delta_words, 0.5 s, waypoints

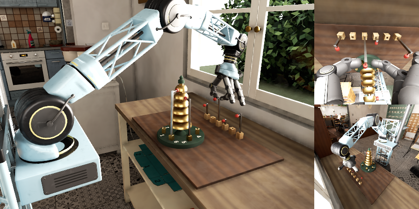R 291 370 1110, -27 94 -19, 41 -7 -91, 24, tips 0 -25 157, 30 125 157, 0 23 160, -30 125 157. Base. Camera 529, -1 33 94, 100 2 0

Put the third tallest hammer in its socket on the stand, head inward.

R right 3 down 8 away 2 tipaway 0 close 2t500502500i500500500m500499500r500500500 B500500500
